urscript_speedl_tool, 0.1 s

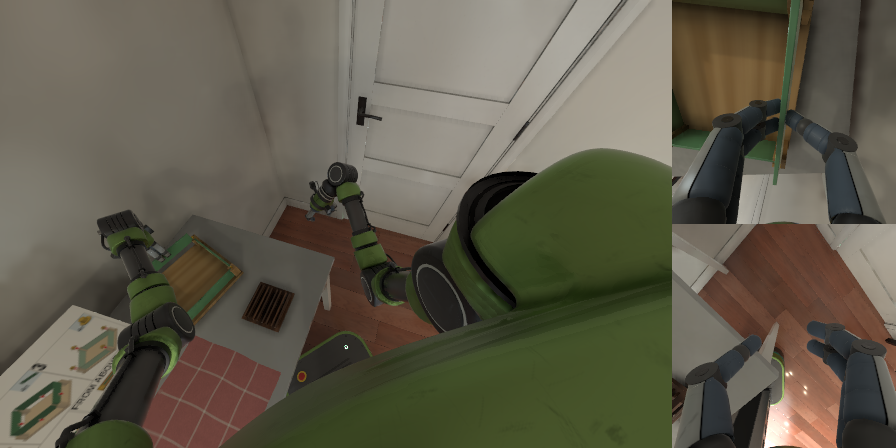R -60 725 512, -11 97 20, 82 -2 57, 50, tips 0 -34 146, 12 33 147, -12 33 147. L -634 751 349, 7 99 -8, -83 10 54, 0, tips 0 8 144, 12 -9 147, -12 -9 146. Base. Camera 1656, 0 84 54, 100 0 0

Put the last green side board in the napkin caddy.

speedl(in_tool([0.000, 0.000, 0.000, 0.00, 0.00, 0.00]), a=5) # right
rq_move(153) # right
set_thumb([0.000, 0.000, 0.000]) # right
set_index([0.000, 0.000, 0.000]) # right
set_middle([0.000, 0.000, 0.000]) # right
speedl(in_tool([-0.001, -0.008, 0.004, 0.01, -0.03, -0.07]), a=5) # left
rq_move(255) # left
set_thumb([0.000, 0.000, 0.000]) # left
set_index([0.000, 0.000, 0.000]) # left
set_middle([0.000, 0.000, 0.000]) # left
set_base([0.000, 0.000, 0.00])
